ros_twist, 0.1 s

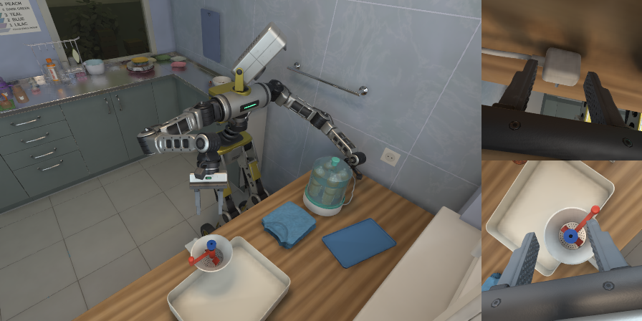R 488 -486 369, 41 -29 -87, -58 -81 0, 55. L 452 333 37, -47 -1 -88, 4 -100 -1, 53. Base. Camera 946 -761 988, -59 51 -62, 63 77 3

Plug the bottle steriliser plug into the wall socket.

right_twist: {linear: {x: 0.000, y: 0.000, z: 0.000}, angular: {x: 0.00, y: 0.00, z: 0.00}}
right_gripper: {position: 0.055}
left_twist: {linear: {x: 0.000, y: 0.000, z: 0.000}, angular: {x: 0.00, y: 0.00, z: 0.00}}
left_gripper: {position: 0.053}
cmd_vel: {linear: {x: 0.000, y: 0.000}, angular: {z: 0.00}}
